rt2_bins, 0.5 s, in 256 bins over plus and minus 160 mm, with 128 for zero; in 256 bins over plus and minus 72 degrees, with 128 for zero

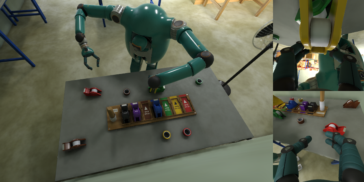R 425 -263 141, 52 69 -50, 79 -61 -1, 36, tips 0 -27 145, 12 26 146, -12 27 147. L 335 217 139, -69 -1 -73, 2 -100 -1, 38, tips 0 28 145, 12 -28 147, -12 -28 146. Base. Camera 896 265 879, -47 -17 -87, -39 92 3

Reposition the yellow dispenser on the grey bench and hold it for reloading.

0 128 128 128 128 128 128 182 128 128 128 128 128 128 128 128 128 128 128 128 128 128 128 207 128 128 128 128 128 128 128 128 128 97 180 144
